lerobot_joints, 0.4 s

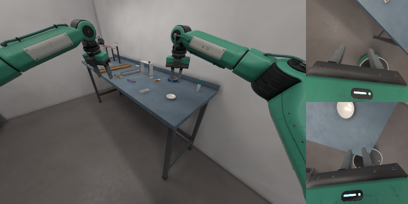R joints 110 17 -88 64 -76 106 -116, 684 -94 1049, 0 0 -100, -26 -97 0, 26. L joints 117 43 -93 80 102 -96 23, 678 294 1071, 22 -6 -97, -26 -97 0, 62. Torso joints 458. Camera 144 5 1268, 82 4 -56, 5 -100 0
{"right_j1.pos": 110.4, "right_j2.pos": 17.5, "right_j3.pos": -87.6, "right_j4.pos": 64.3, "right_j5.pos": -75.7, "right_j6.pos": 105.8, "right_j7.pos": -115.8, "right_grip.pos": 24, "left_j1.pos": 116.9, "left_j2.pos": 43.5, "left_j3.pos": -93.1, "left_j4.pos": 80.2, "left_j5.pos": 101.6, "left_j6.pos": -95.7, "left_j7.pos": 22.9, "left_grip.pos": 57, "t1.pos": 458.5}

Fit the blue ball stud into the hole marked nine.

{"right_j1.pos": 107.8, "right_j2.pos": 9.2, "right_j3.pos": -90.4, "right_j4.pos": 52.6, "right_j5.pos": -77.5, "right_j6.pos": 101.8, "right_j7.pos": -105.7, "right_grip.pos": 12, "left_j1.pos": 105.9, "left_j2.pos": 39.9, "left_j3.pos": -88.8, "left_j4.pos": 77.6, "left_j5.pos": 95.1, "left_j6.pos": -76.6, "left_j7.pos": 9.5, "left_grip.pos": 57, "t1.pos": 458.2}
